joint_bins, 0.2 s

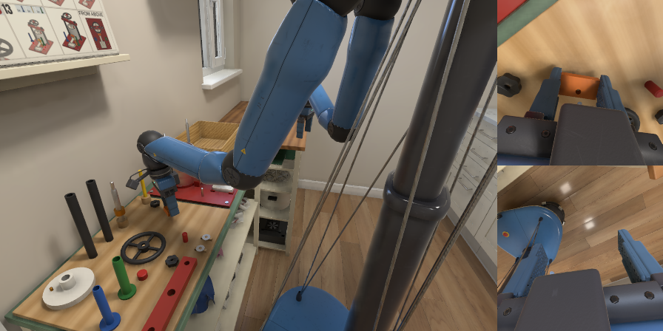R joints 46 1 114 0 -115 -46, 323 -467 142, 0 0 -100, 0 -100 0, 94. L joints -2 16 77 2 -101 -112, 509 195 51, -13 -4 -99, -91 40 10, 48. Torso joints 803. Base. Camera -52 629 557, 47 -75 -47, -85 -53 1

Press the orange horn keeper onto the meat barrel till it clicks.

128 128 128 128 128 128 255 128 129 126 128 126 105 103 128 128 128 128
